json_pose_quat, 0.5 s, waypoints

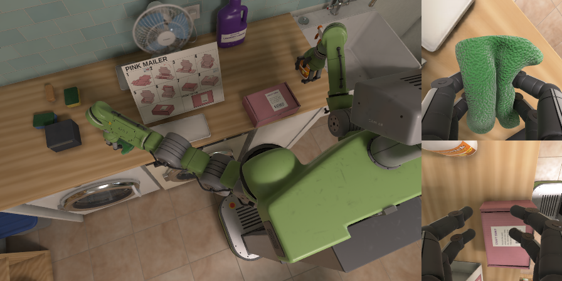R 508 -279 1092, 12 0 -99, -99 1 -12, 50, tips 18 -33 147, 18 33 147, -18 33 147, -18 -33 147. L 523 585 972, 0 0 -100, -64 77 0, 15, tips 18 19 145, 18 -12 145, -18 -15 146, -18 17 146. Base. Camera 10 376 2021, 34 -15 -93, -35 -94 2
{"right": {"position": [0.508, -0.279, 1.092], "rotation": [0.044, -0.702, 0.710, -0.043], "gripper": 0.050, "thumb": [0.018, -0.033, 0.147], "index": [0.018, 0.033, 0.147], "middle": [-0.018, 0.033, 0.147], "ring": [-0.018, -0.033, 0.147]}, "left": {"position": [0.523, 0.585, 0.972], "rotation": [0.001, -0.342, 0.940, 0.000], "gripper": 0.015, "thumb": [0.018, 0.019, 0.145], "index": [0.018, -0.012, 0.145], "middle": [-0.018, -0.015, 0.146], "ring": [-0.018, 0.017, 0.146]}, "base": [0.000, 0.000, 0.000]}

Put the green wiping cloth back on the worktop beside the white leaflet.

{"right": {"position": [0.508, -0.279, 1.093], "thumb": [0.018, -0.033, 0.146]}, "left": {"position": [0.522, 0.583, 0.998], "rotation": [0.000, -0.342, 0.940, -0.001], "gripper": 0.000, "thumb": [0.018, 0.004, 0.139], "index": [0.018, 0.011, 0.133], "middle": [-0.018, 0.012, 0.133], "ring": [-0.018, -0.010, 0.133]}}
